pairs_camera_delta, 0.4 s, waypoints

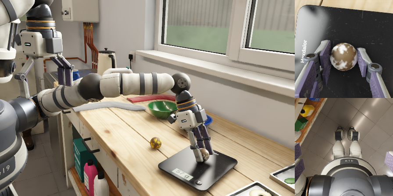R -255 -18 612, -3 95 31, -41 27 -87, 120. L 173 174 758, 31 95 4, -61 24 -76, 41. Camera 439, 3 -95 -31

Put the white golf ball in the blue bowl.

R: position x=+0 y=+0 z=+0 | L: position x=+0 y=-6 z=+0 grip=-7
